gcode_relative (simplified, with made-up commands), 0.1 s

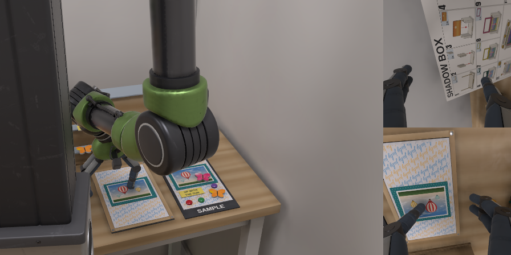R 330 -134 27, -2 8 -100, -23 97 8, 84, tips 0 -51 146, 12 50 147, -12 50 147. L 554 394 285, 67 23 -71, -74 9 -66, 126, tips 0 75 145, 12 -74 147, -12 -74 147. Camera -584 -170 740, 85 -14 -51, -13 -99 5

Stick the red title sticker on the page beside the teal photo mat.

T1 G91 G1 X-0.5 Y0.0 Z0.6 A0.0 B0.0 C0.0 S83.5
T2 G91 G1 X-0.3 Y-0.2 Z0.3
